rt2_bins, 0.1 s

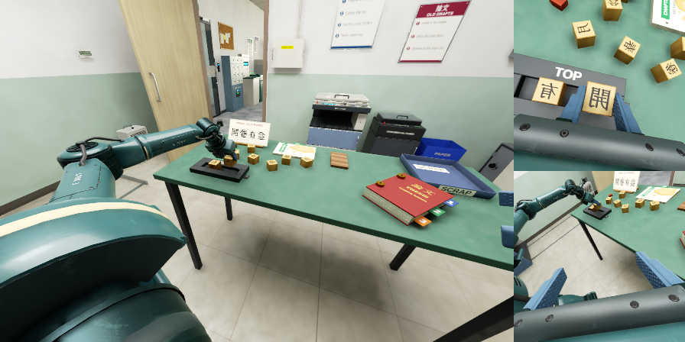R 399 -82 293, 14 87 -46, 97 -21 -11, 110. L 534 582 90, 57 20 -79, 34 -94 1, 42. Base. Camera 97 58 442, 65 55 -53, 65 -76 0

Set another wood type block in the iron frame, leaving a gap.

0 128 128 128 128 128 128 0 128 128 121 129 129 128 181 128 128 128
